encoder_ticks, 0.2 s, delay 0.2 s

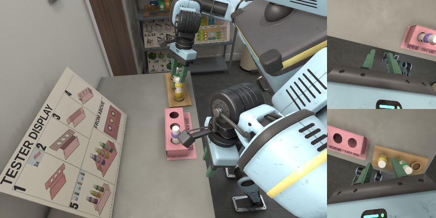R joints 133 36 -88 128 88 -85 62, 424 -86 135, 22 13 -97, 51 -86 0, 54. L joints -32 100 81 141 97 -92 63, 362 320 141, 15 0 -99, 3 -100 0, 36. Torso joints 319. Base. Camera 437 568 594, 7 -71 -70, -100 -1 -9
3557,2452,1051,3500,3051,1085,2754,54,1682,3191,2970,3651,3155,997,2766,36,319,0,0,2048

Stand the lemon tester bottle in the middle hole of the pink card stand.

3500,2453,991,3514,2954,1129,2773,54,1672,3190,2977,3651,3152,997,2766,36,320,0,0,2048
